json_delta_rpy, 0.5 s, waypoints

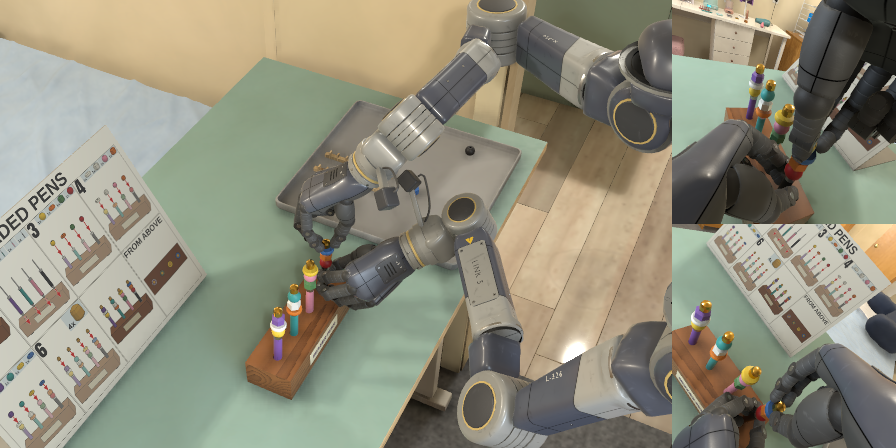R 520 -127 156, 0 0 -100, 100 5 0, 8, tips 13 35 125, 23 56 125, 7 60 126, -10 41 61, -21 40 55. L 522 -127 86, 74 -35 -58, -43 -90 0, 5, tips 14 -37 124, 21 -55 125, 5 -58 125, -12 -52 122, -27 -53 109. Base. Camera 393 808 1111, 9 -71 -70, -99 -12 0

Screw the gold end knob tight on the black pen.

{"right": {"position": {"x": 0.8, "y": 0.6, "z": -1.0}, "rotation": {"roll": -0.5, "pitch": 0.0, "yaw": -61.5}, "grip": 0.07, "thumb": {"thumb_x": 0.2, "thumb_y": -0.1, "thumb_z": 0.0}, "index": {"index_x": 0.1, "index_y": -0.4, "index_z": 0.1}, "middle": {"middle_x": -0.1, "middle_y": 0.4, "middle_z": 0.2}, "ring": {"ring_x": -0.1, "ring_y": 0.0, "ring_z": 0.1}, "little": {"little_x": 0.5, "little_y": 0.1, "little_z": -0.1}}, "left": {"position": {"x": 0.1, "y": 0.4, "z": 0.0}, "rotation": {"roll": 0.0, "pitch": -0.1, "yaw": 0.0}, "grip": 0.00, "thumb": {"thumb_x": 2.6, "thumb_y": -17.5, "thumb_z": -6.0}, "index": {"index_x": -0.9, "index_y": 9.1, "index_z": -3.7}, "middle": {"middle_x": 0.0, "middle_y": 7.1, "middle_z": -2.0}, "ring": {"ring_x": 0.0, "ring_y": 0.1, "ring_z": 0.0}, "little": {"little_x": 0.1, "little_y": 0.5, "little_z": 0.2}}, "base": {"forward": -0.2, "left": -0.1, "turn_left": 0.0}}
